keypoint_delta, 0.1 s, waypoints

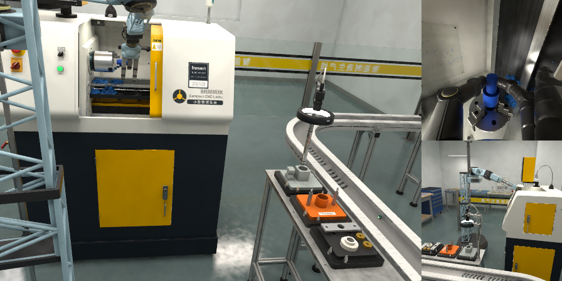R -416 431 1896, -22 71 67, 11 70 -71, 17, tips 0 -21 175, 30 103 173, 0 19 177, -30 99 174. Base. Camera 799, 4 42 91, 100 -9 0

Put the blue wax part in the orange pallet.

R514496488521508496517488517t500520492i500505497m500469485r500496502
